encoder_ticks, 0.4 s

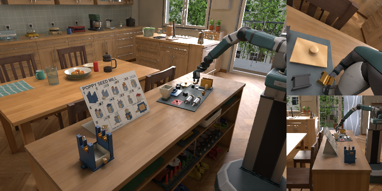R joints 109 71 66 14 9, -142 -663 847, 13 9 -99, -44 -89 -14, 9, tips 15 29 124, 16 62 126, 7 44 71. Torso joints 739. Base. Camera 1423 82 1474, -69 -60 -42, -66 75 1
3284,2853,2795,2208,2156,9,15,29,124,16,62,126,7,44,71,739,0,0,2048

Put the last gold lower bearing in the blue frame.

3220,2759,2931,2171,2153,0,16,39,122,17,51,122,7,44,66,739,0,0,2048
